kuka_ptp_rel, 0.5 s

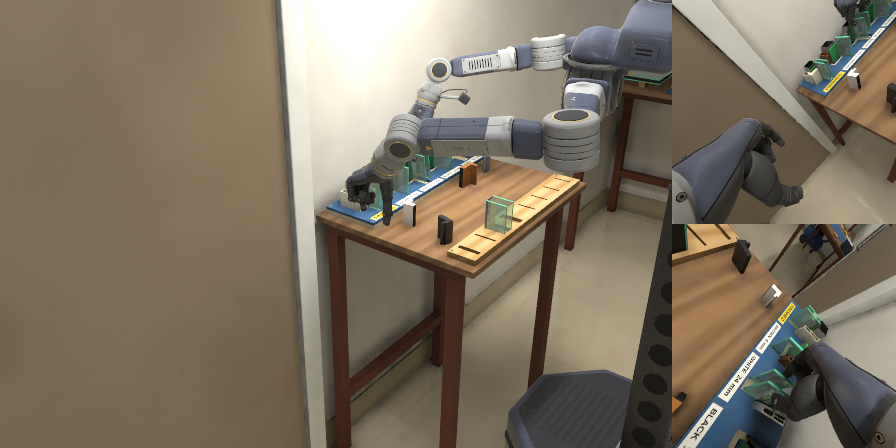R joints -4 78 -85 37 95 -62 -59, 606 68 101, 15 -21 -97, -1 98 -21, 10, tips 16 29 124, 15 63 125, 6 45 62, -10 42 56, -22 42 51. L joints 103 89 -96 83 115 -55 -45, 390 539 180, 0 0 -100, -96 26 0, 43, tips 15 -7 125, 15 -86 125, 6 -43 74, -10 -40 66, -21 -39 59. Torso joints 643. Base. Camera -464 1627 880, 59 -66 -46, -76 -65 -3

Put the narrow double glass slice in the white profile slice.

R: PTP_REL {A1 -0.54, A2 -0.75, A3 0.21, A4 -1.08, A5 -0.19, A6 0.52, A7 -0.75}
R: GRIP(0.0)
L: GRIP(43.5)
